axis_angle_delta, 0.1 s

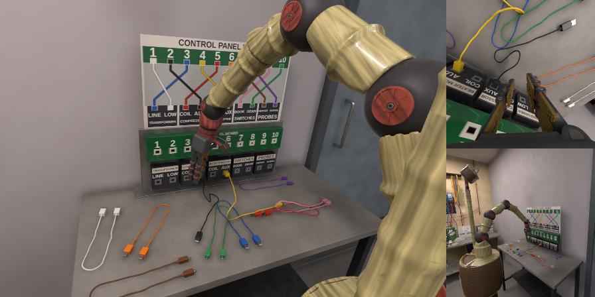R 701 198 136, 16 13 -98, -68 74 -1, 29. Base. Camera -116 371 612, 87 -28 -40, -27 -96 8

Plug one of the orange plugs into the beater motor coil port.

position: -2.9 2.6 -0.2; rotation: 0.01 0.03 1.00 16.2
base: 0.0 0.0 0.0
